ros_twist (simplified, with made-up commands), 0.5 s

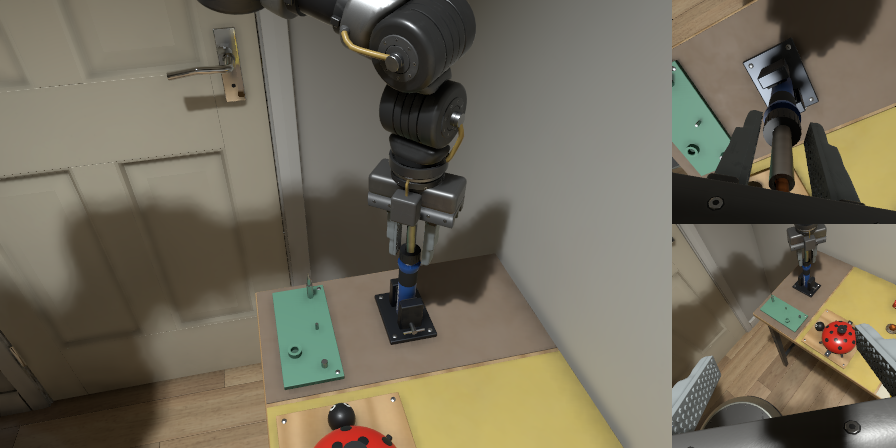R 396 -16 500, 24 73 -64, 96 -26 6, 110. L 625 409 135, 1 0 -100, 98 -19 1, 36. Camera 682 -83 586, -24 73 -64, 96 29 -3

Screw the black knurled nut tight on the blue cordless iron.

right_twist: {linear: {x: 0.000, y: 0.000, z: 0.000}, angular: {x: 0.00, y: 0.00, z: 0.00}}
right_gripper: {position: 0.110}
left_twist: {linear: {x: 0.000, y: 0.000, z: 0.000}, angular: {x: 0.00, y: 0.00, z: 1.93}}
left_gripper: {position: 0.036}
